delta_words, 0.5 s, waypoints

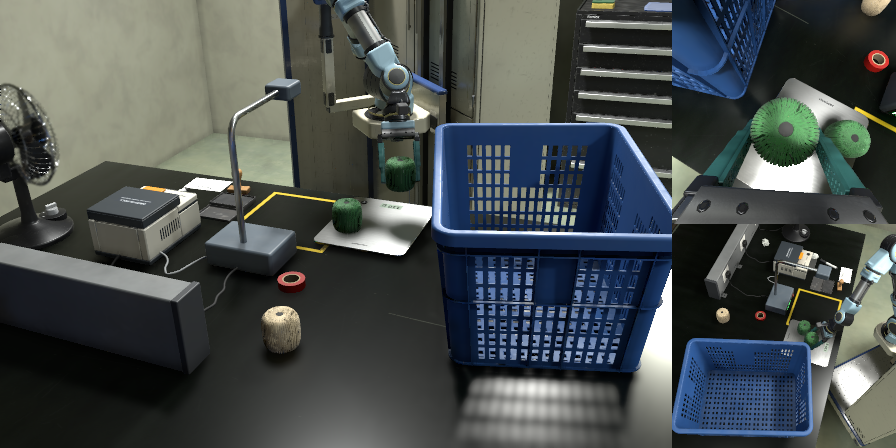R 125 692 1629, 1 85 -53, -100 0 -1, 71. Camera 841, -2 45 89, 100 5 0

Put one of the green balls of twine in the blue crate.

R left 12 up 150 near 81 tipnear 4 cw 1 tipleft 3 close 10
